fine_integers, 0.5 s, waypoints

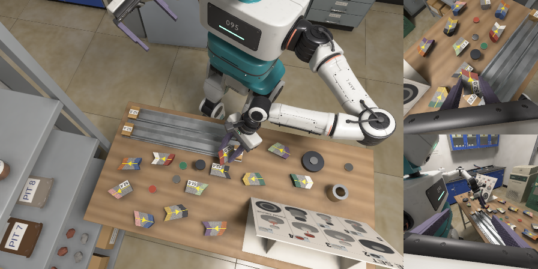R 293 -187 354, 1 92 -40, 96 -11 -25, 128. L 419 194 89, 37 -13 -92, -31 -95 0, 47. Base. Camera 725 333 1032, -30 -25 -92, -61 79 -2
29344,-18733,35401,-16623,-12515,-8291,12800,41893,19413,8869,29765,-4794,5986,4706,0,0,0

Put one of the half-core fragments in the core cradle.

29336,-18762,35404,-16630,-12522,-8297,12800,40518,17930,8465,27585,-10308,5609,3476,-1,4,-3
